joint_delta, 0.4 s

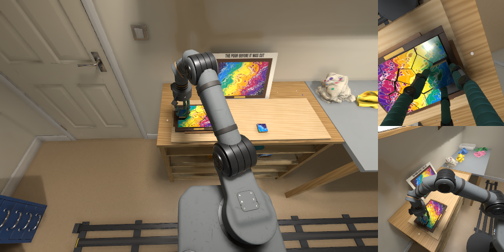R joints -9 -12 55 77 -15 57 -11, 634 185 80, -1 -1 -100, -29 96 0, 55. Torso joints 811. Base. Camera 12 168 814, 58 -2 -82, -3 -100 0

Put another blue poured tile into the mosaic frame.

R498496503503505488500494 B500500500
